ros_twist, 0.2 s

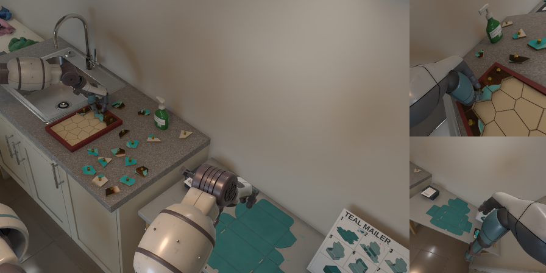R 605 -571 1354, 0 0 -100, 100 0 0, 119, tips 21 -14 152, 30 130 154, 6 130 155. L 838 461 959, 0 -3 -100, -97 26 -1, 0, tips 21 -43 153, 24 -73 155, 9 -54 86. Base. Camera -17 -980 2286, 57 49 -66, 71 -70 10

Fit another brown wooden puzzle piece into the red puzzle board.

right_twist: {linear: {x: 0.000, y: 0.000, z: 0.000}, angular: {x: 0.00, y: 0.00, z: 0.00}}
right_gripper: {position: 0.119}
right_thumb: {thumb_x: 0.000, thumb_y: 0.000, thumb_z: 0.000}
right_index: {index_x: 0.000, index_y: 0.000, index_z: 0.000}
right_middle: {middle_x: 0.000, middle_y: 0.000, middle_z: 0.000}
left_twist: {linear: {x: 0.000, y: -0.001, z: 0.017}, angular: {x: 0.00, y: 0.00, z: 0.00}}
left_gripper: {position: 0.005}
left_thumb: {thumb_x: 0.000, thumb_y: 0.017, thumb_z: -0.001}
left_index: {index_x: 0.000, index_y: -0.018, index_z: -0.001}
left_middle: {middle_x: 0.000, middle_y: 0.000, middle_z: 0.000}
cmd_vel: {linear: {x: 0.000, y: 0.000}, angular: {z: 0.00}}
